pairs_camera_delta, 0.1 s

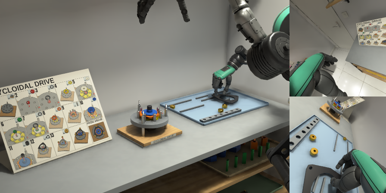R 369 -17 2208, -11 94 32, -89 5 -45, 15, tips 15 25 125, 15 68 125, 6 43 75, -10 40 66, -21 40 59. L 52 -208 1198, 0 94 33, 100 -1 2, 96, tips 15 12 123, 21 -106 124, 4 -106 125, -13 -107 122, -28 -104 102. Base. Camera 1572, 0 -94 -34

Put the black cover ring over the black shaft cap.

R: position x=+0 y=+1 z=+0 rotation rx=+0.0 ry=+0.2 rz=-0.3 thumb thumb_x=-1 thumb_y=+0 thumb_z=-1 index index_x=+0 index_y=+0 index_z=+0 middle middle_x=+0 middle_y=+0 middle_z=+0 ring ring_x=-1 ring_y=+0 ring_z=+0 little little_x=-1 little_y=+0 little_z=-1 | L: position x=+0 y=+0 z=+0 | base forward=+0 left=+0 turn_left=+0.0
